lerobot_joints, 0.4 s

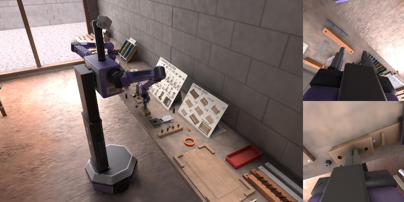R joints 106 34 39 126 58 57 -87, 337 -149 57, 0 0 -100, -28 -96 0, 5. L joints 59 114 116 121 -52 -97 -116, 330 501 252, 0 0 -100, -43 90 0, 52. Torso joints 813. Base. Camera -500 -1548 1131, 46 71 -52, 84 -55 -1
{"right_j1.pos": 105.5, "right_j2.pos": 34.4, "right_j3.pos": 38.6, "right_j4.pos": 126.1, "right_j5.pos": 58.5, "right_j6.pos": 56.9, "right_j7.pos": -86.8, "right_grip.pos": 5, "left_j1.pos": 58.8, "left_j2.pos": 113.9, "left_j3.pos": 115.8, "left_j4.pos": 120.7, "left_j5.pos": -51.9, "left_j6.pos": -97.1, "left_j7.pos": -116.0, "left_grip.pos": 55, "t1.pos": 813.1, "forward.pos": 0.0, "left.pos": 0.0, "turn_left.pos": 0.0}

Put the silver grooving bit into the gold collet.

{"right_j1.pos": 112.0, "right_j2.pos": 32.0, "right_j3.pos": 44.2, "right_j4.pos": 128.2, "right_j5.pos": 65.4, "right_j6.pos": 61.9, "right_j7.pos": -89.5, "right_grip.pos": 0, "left_j1.pos": 58.8, "left_j2.pos": 113.8, "left_j3.pos": 115.7, "left_j4.pos": 120.5, "left_j5.pos": -51.9, "left_j6.pos": -97.0, "left_j7.pos": -116.2, "left_grip.pos": 55, "t1.pos": 813.1, "forward.pos": 0.0, "left.pos": 0.0, "turn_left.pos": 0.0}
